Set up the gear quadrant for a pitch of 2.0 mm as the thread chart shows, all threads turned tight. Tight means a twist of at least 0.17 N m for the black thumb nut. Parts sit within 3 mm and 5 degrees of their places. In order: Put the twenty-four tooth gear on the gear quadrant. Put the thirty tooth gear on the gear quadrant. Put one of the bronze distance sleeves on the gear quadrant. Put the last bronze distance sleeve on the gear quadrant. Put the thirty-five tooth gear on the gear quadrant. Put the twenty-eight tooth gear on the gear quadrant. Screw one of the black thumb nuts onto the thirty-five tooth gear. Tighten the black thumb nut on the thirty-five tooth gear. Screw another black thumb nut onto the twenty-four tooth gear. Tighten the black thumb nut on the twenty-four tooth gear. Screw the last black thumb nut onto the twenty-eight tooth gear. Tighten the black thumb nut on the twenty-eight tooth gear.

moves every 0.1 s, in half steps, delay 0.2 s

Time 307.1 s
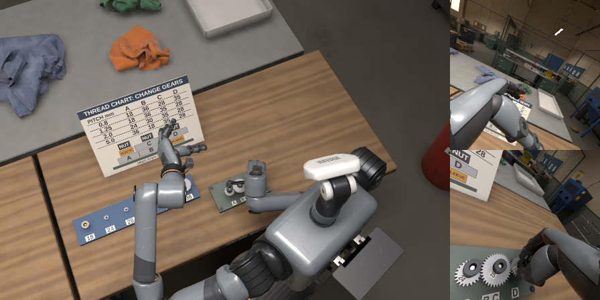C563 R526915429500600500516500599018t516529624i525563625m506563624r486543556e611884400 L474808415554545571578504438096t517513622i529394623m506393625r482393621e455840295

R500502500498416500500t500495500i501506500m500506500r500499501
R502500499498400500500t500495499r500499505
R503500497498392501500t501497499r500497507
R500500498498392501500t501500500r500498507e573414603
R500500498498392501500r500499505
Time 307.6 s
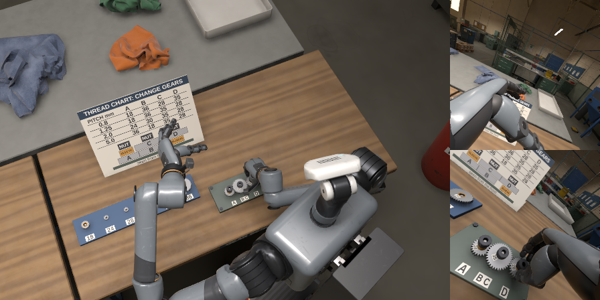C563 R527915430501600500455500589029t516524624i525568625m506569624r487542558e628877412 L474808415554545571578504438096t517513622i529394624m506393625r482393621e455840295

R500500498498390501500r500500503
R500500498496390501500r500500502
R500500500496394501500
R501498504498404501500
R500498506498412501500
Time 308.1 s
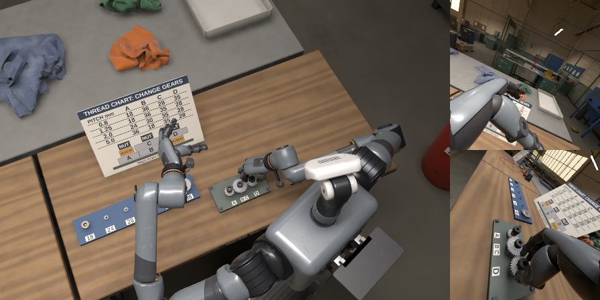C563 R527915429501600501400501499030t517523624i526570625m506570624r487540566e636846446 L474808415554545571578504438096t517513622i529394623m506393625r482393621e455840295

R501500504498414500500
R501500504498412500500
R500498500496408499500m500501501
R497498497496400499500m500502501
R497498497496394499500
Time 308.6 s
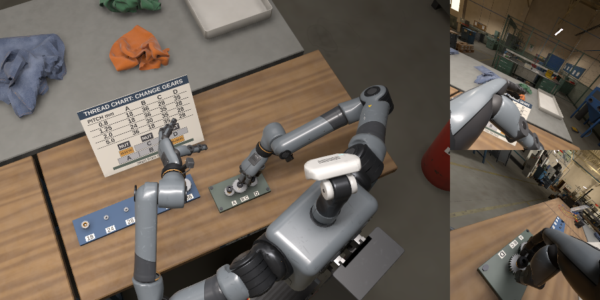C563 R527915430500600501433501425029t517523624i526570625m506569624r487540566e619830461 L474808415554546571578504438096t517513622i529394623m506393625r482393621e455840295

R497498497498392500500
R499498498499392498500
R499498498499390498500
R498498500499390498500
R496498499500392498500e409492494
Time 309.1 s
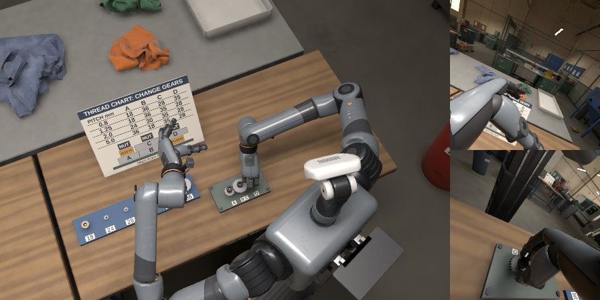C563 R526915430499600500524500403030t517523624i526570625m506570625r487540566e596835463 L474808415554546571578504438096t517513622i529394623m506393625r482393621e455840295

R499498498500392500500e413482493
R499498498500390500500
R500498498500390498500
R500498498500392498500e445482488
R500498498500402500500e454472493
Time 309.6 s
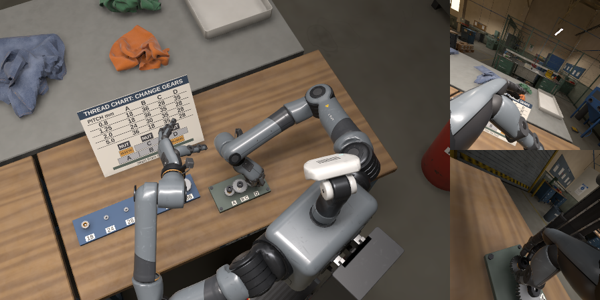C563 R526915429499600499591501459030t517523624i526570625m506570625r487540566e579833461 L474808415554546571578504438096t517513622i529394624m506393625r482393621e455840295

R500500498500440500500
R502500499500478498500
hold
hold
R500500500500504500500t500505500i500496500m500496500
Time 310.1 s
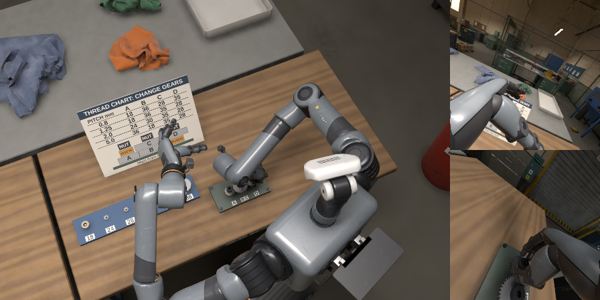C563 R526915429500600499597500524030t517523624i526570625m506570625r487540566e571829460 L474808415554545571578504438096t517513622i529394624m506393625r482393621e455840295

Rt500506500i499494500m500491500
R502500500500504500500t500506500i499494500m500495500
R502500500500506500500t500505500i499494500m500494500
R500500500500508500500t500502499i500498499m500499499
R500500500500510500500t501506498i500497499m500496499r500500499
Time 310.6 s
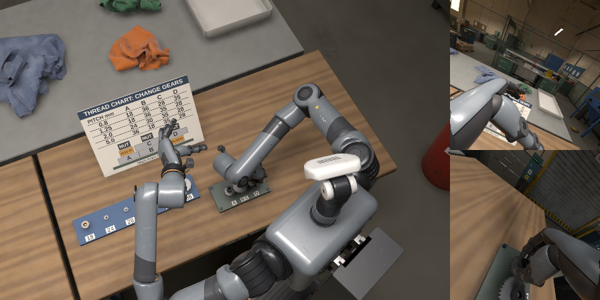C563 R526915429500600499598500522019t517529624i525564625m506564625r487540566e571830460 L474808415554545571578504438096t517513622i529394624m506393625r482393621e455840295

R500500500500516500500t501511496i500496498m500495497r500500497
R500500500502526500500t501514496i500494498m500493497
R500498500502546500500r500500497
R500498500500564500500r500500497
R500500500500584500500r500500497e532502510
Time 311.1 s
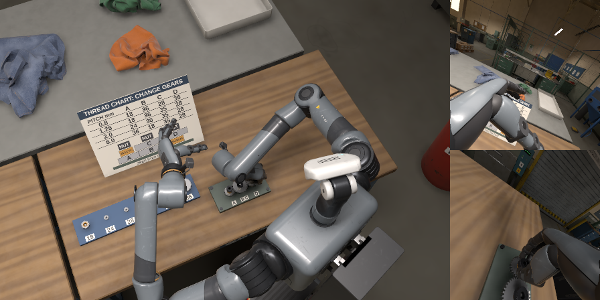C563 R526915429500600500600500508016t517530623i525563624m506563624r487540564e572830460 L474808415554546571578504438096t517513622i529394623m506393625r482393621e455840295

R500500500500596500500t502512497r500500497
R500498500500602500500
R500498500500604500500r500501497
R500500500500606500500
R500500500500606500500e584490509
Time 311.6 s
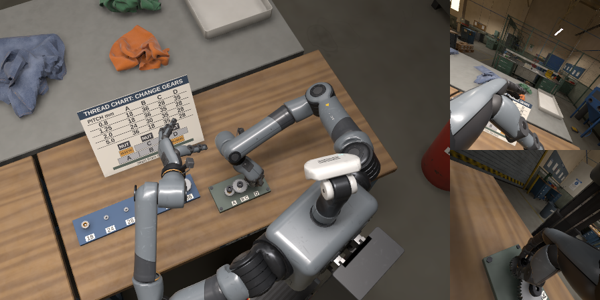C563 R526915429500600500576500435016t517531623i525563624m506564624r487540560e582832463 L474808415554546571578504438096t517513622i529394623m506393625r482393621e455840295

R500500500500604500500i499493498r500501499
R500500500500604500500
R498500500502604500500
R500500502502604500500e582474492
R500500502501596502500
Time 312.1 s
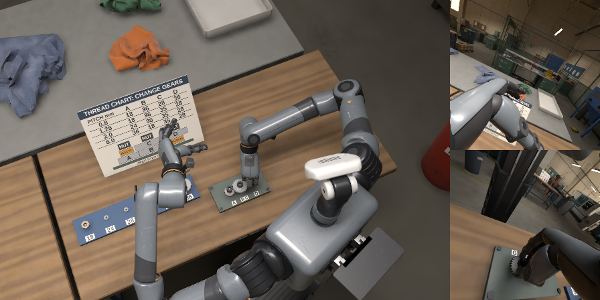C563 R526915429501600500488500401016t518531623i525563624m506563624r487542557e605830464 L474808415554546571578504438096t517513622i529394624m506393625r482393621e455840295

R498500501501588502500e572506477
R498500501500582500500t499511497r500501499
R498500500500582502500e569550455
R498500500502582500500
R496500499502588500500
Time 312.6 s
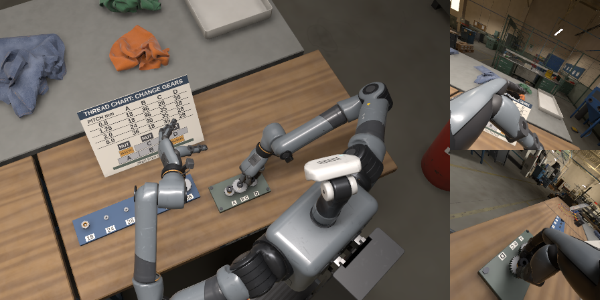C563 R527915429501600500412501452016t518531623i525563624m506563624r486543557e628832457 L474808415554545571578504438096t517513622i529394623m506393625r482393621e454840295

R496500501502598500500
R498500501504606501500
R498500501504606501500
R497500503502606499500
R497500503502606499500
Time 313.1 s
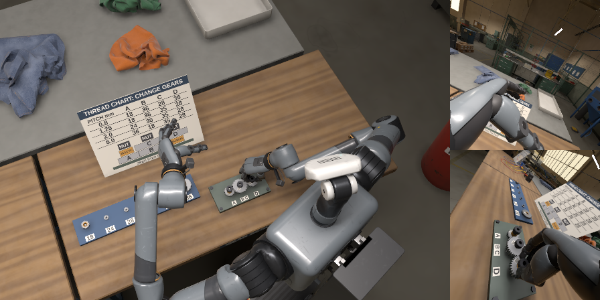C563 R526915429501600499404501528016t516530624i525562624m506563624r486543556e638853440 L474808415554546571578504438096t517513622i529394623m506393625r482393621e455840295

R499500504502606499500e428586408
R500500502502606499500
R500498502503606497500
R500498502503600497500t502514496i500496499m500496499
R500498500503564497500
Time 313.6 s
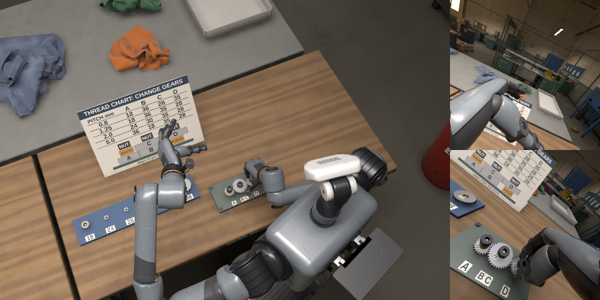C563 R526915429499600499481501598016t516529624i525562624m506562624r486543556e619881408 L474808415554546571578504438096t517513622i529394623m506393625r482393621e455840295

R500498500500524498500
hold
hold
R500498500500496500500t501511497e501502490
R500498498500494500500t500504499i500498499m500499499e504502484
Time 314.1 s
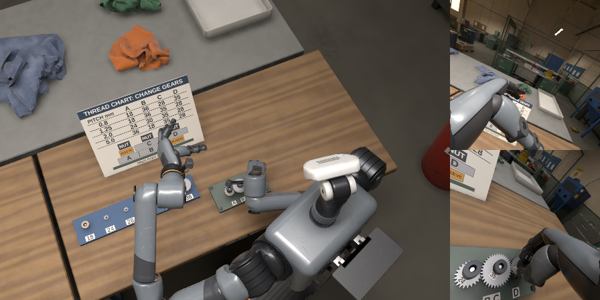C563 R526915429500600500520500598016t517530624i525562624m506562625r486543556e610884401 L474808415554546571578504438096t517513622i529394623m506393625r482393621e455840295

R500498498500488500500t500499500i500501500m500501500e509500488
R500500498500480500500i500501500m500501500
R502500499500460500500t500498500i500502500m500502500
R502500500500438500500t500498500i500502500m500503500
R500500500500416500500t500495500i500505500m500506500r500500501
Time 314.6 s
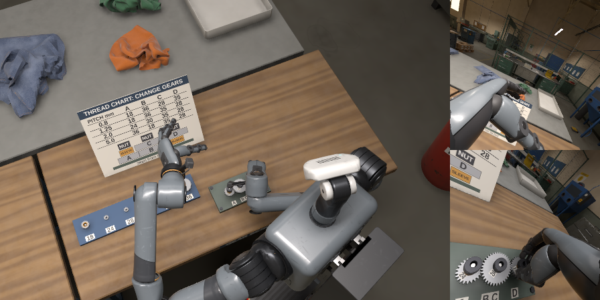C563 R526915429500600500512500599019t517528624i525563624m506564625r486543556e612884399 L474808415554545571578504438096t517513622i529394624m506393625r482393621e454840295

R500500500498400501500t500495500i500505500r500499505
R500500500498392501500t500497500r500497506
R502500499498392501500r500498507e573416603
R500500498498392501500r500499505
R500500500498392501500r500500504
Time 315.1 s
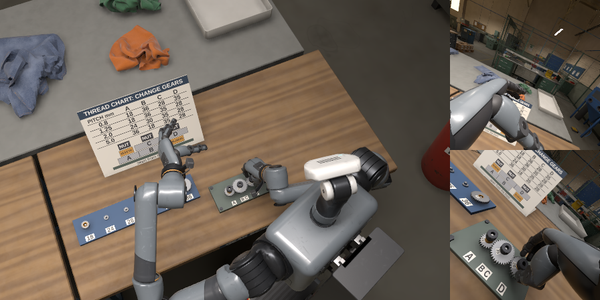C563 R527915429501600500438500578030t517523624i526569624m506570625r487541560e632874416 L474808415554545571578504438096t517513622i529394623m506393625r482393621e454840295

R500500500498392501500
R500498500496394501500t500501500
R501496504496404501500
R500498508498412501500
R500500506498414501500
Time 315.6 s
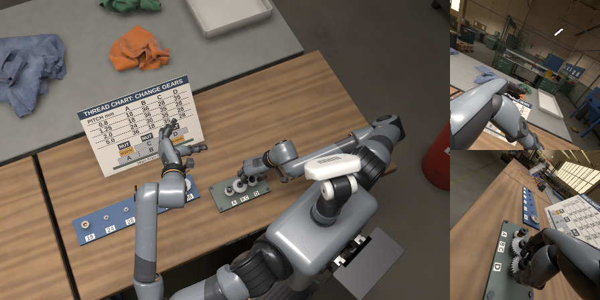C563 R526916429501600501401501489030t517523624i526570624m506570625r487540566e636847446 L474808415554546571578504438096t517513622i529394623m506393625r482393621e454840295

R501498504498414500500
R500498498497410497500
R497498497496402499500m500503501
R497498497496394499500
R496498499498390500500m500501500
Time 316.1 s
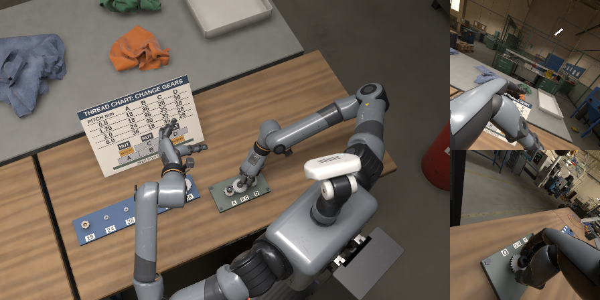C563 R527915430500600501447501415030t517524624i526570624m506569624r487540566e615831462 L474808415554546571578504438096t517513622i529394624m506393625r482393621e454840295

R496498499499390498500
R496498499499392498500m500499500
R498498500500392498500
R498498500500392500500e409490494
R498498500500392500500
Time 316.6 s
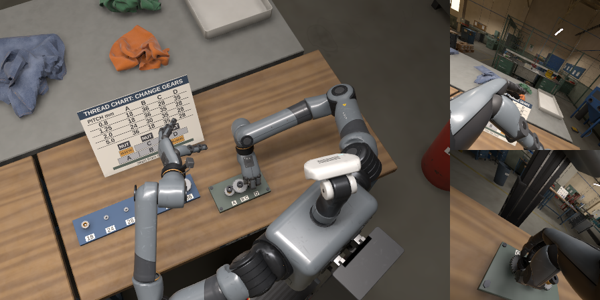C563 R526915430499600499543500410030t517524624i526570624m506570625r487540566e591836463 L474808415554546571578504438096t517513622i529394623m506393625r482393621e454840295

R498498500502392499500e426484490
R499500498502392499500
R499500498502392500500e447478491
R500498498500402500500e452464494
R500498500500440498500
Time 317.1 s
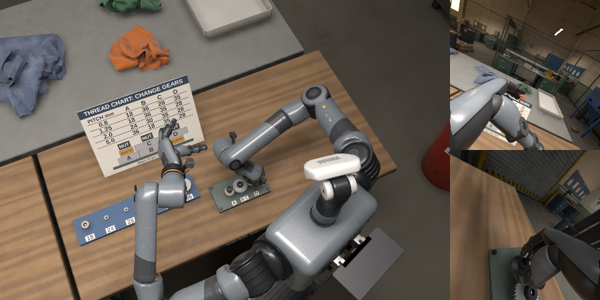C563 R526915429500600499598500478030t517524624i526570624m506570625r487540566e576833461 L474808415554546571578504438096t517513622i529394623m506393625r482393621e454840295

R500498500502480499500
R500500500
hold
hold
Rt500501500m500499500
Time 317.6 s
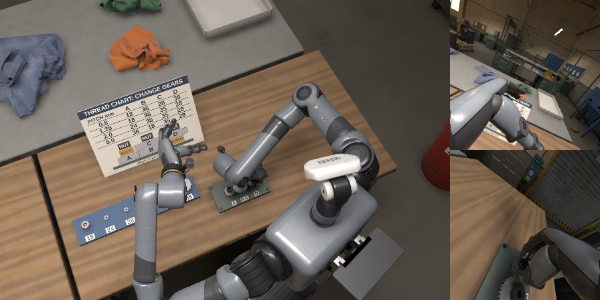C563 R526915429500600500597500524030t517524624i526570624m506570625r487540566e570828460 L474808415554546571578504438096t517513622i529394623m506393625r482393621e454840295

R500500498500502500500t500505500i499495500m500494500
R502500499500504500500t500505500i499490500
R502500500500504500500t500505500i500496500m500494500
R502500500500506500500t500505500i500495500m500495500
R500500500500508500500t500502499i500499499m500498499
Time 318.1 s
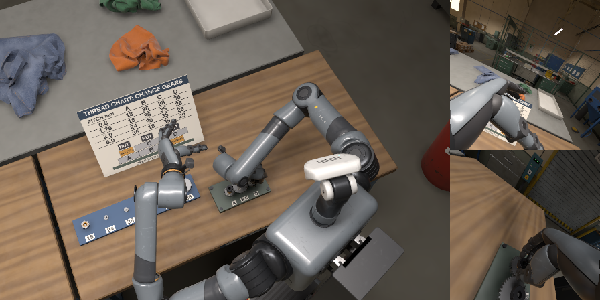C563 R526915429501600500597500522020t517528624i525563625m506564625r487540566e570829460 L474808415554546571578504438096t517513622i529394623m506393625r482393621e454840295

R500500500500510500500t501506498i500496499m500498498r500500499
R500500500500516500500t501510497i500496499m500496498r500500497
R500498500500526500500m500496498
R500498500500544500500i500495499r500500497e513498505
R500500500500564500500t501508498m500495498r500500497
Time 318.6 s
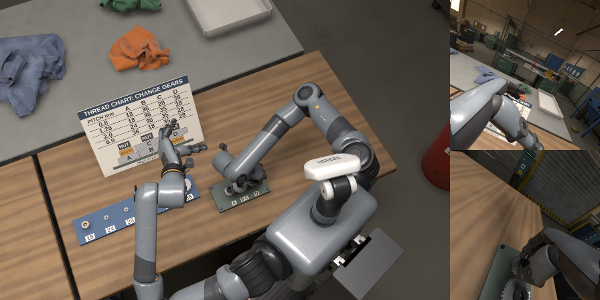C563 R526915429501600500600499508017t517530623i525563625m506563625r487540564e571829460 L474808415554546571578504438096t517513622i529394623m506393625r482393621e454840295

R500500500500584500500
R500500500500598500500r500500497
R500500500500604500500t502509498
R500500500500604500500t502510497i499494498m500494498r500501497e568498515
R500500500502604500500t502512497i499493498
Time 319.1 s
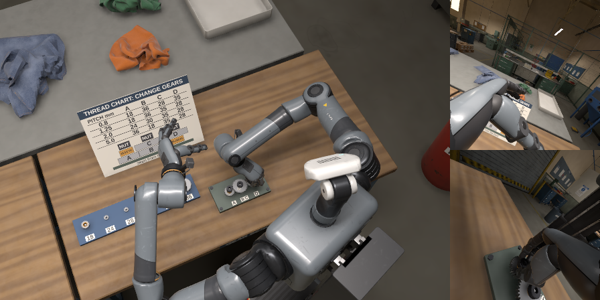C563 R526915429501600500576499435017t517530623i525563625m506563624r487541560e582832463 L474808415554546571578504438096t517513622i529394623m506393625r482393621e455840295

R500500500502604500500r500501498
R500500500500604500500r500501499e587486505
R500500500500604502500r500501499
R500500500501604502500
R500500502502604500500
